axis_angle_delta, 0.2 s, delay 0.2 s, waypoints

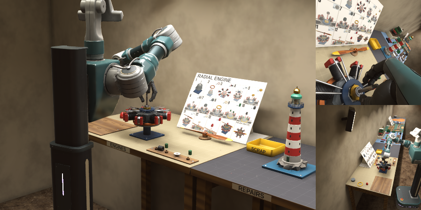R 471 22 978, -13 -17 -98, 27 -95 13, 24, tips 15 27 124, 24 65 125, 6 67 125, -10 43 56, -22 42 51. Base. Camera -1358 -1100 1433, 84 49 -22, 50 -86 0

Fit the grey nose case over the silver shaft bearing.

position: 0.8 -2.5 8.9; rotation: 0.88 0.46 -0.05 0.4; gripper: 6.7; thumb: 0.0 -2.2 0.0; index: 0.0 2.4 0.0; middle: 0.0 2.2 0.0; ring: 0.0 -0.2 0.6; little: 0.1 -0.2 0.6
base: 0.0 0.0 0.0
